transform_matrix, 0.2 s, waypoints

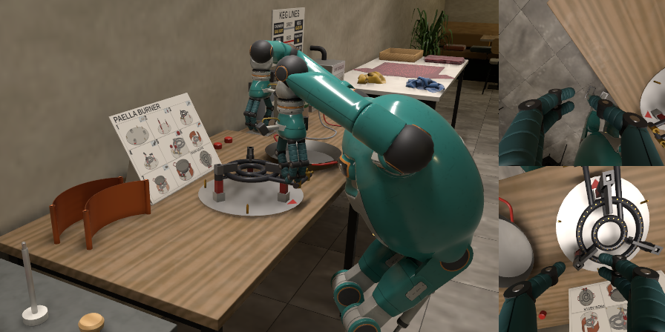R 419 -154 219, 0 1 -100, 64 77 1, 48, tips 0 -33 145, 12 32 146, -12 32 146. L 380 355 239, -2 3 -100, 36 -93 -4, 20, tips 0 19 146, 12 -18 147, -12 -19 146. Base. Camera 516 1416 650, -4 -94 -34, -100 4 1
right matrix: -0.766 0.643 0.001 0.419 0.643 0.766 0.012 -0.154 0.007 0.010 -1.000 0.219; gripper: 0.048; thumb: 0.000 -0.033 0.145; index: 0.012 0.032 0.146; middle: -0.012 0.032 0.146
left matrix: 0.933 0.359 -0.017 0.380 0.360 -0.932 0.035 0.355 -0.003 -0.039 -0.999 0.239; gripper: 0.020; thumb: 0.000 0.019 0.146; index: 0.012 -0.018 0.147; middle: -0.012 -0.019 0.146
base: 0.000 0.000 0.000

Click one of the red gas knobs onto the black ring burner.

right matrix: -0.731 0.682 -0.004 0.438 0.682 0.731 0.001 -0.206 0.003 -0.002 -1.000 0.220; gripper: 0.049
left matrix: 0.933 0.359 -0.018 0.380 0.359 -0.932 0.036 0.355 -0.004 -0.040 -0.999 0.238; thumb: 0.000 0.019 0.145; middle: -0.012 -0.018 0.147
